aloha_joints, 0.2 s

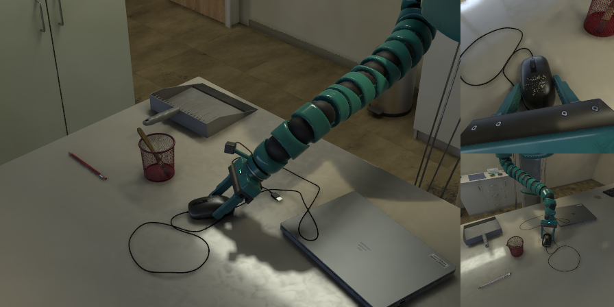R joints -64 29 6 1 -34 -20 -128, 693 415 20, 71 12 -70, 17 -99 0, 64. Torso joints 817. Camera 612 1839 1136, 3 -83 -56, -100 -2 -1
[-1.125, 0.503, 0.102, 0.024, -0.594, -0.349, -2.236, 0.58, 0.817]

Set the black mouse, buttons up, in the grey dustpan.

[-1.171, 0.498, 0.135, 0.044, -0.553, -0.364, -2.293, 0.49, 0.817]
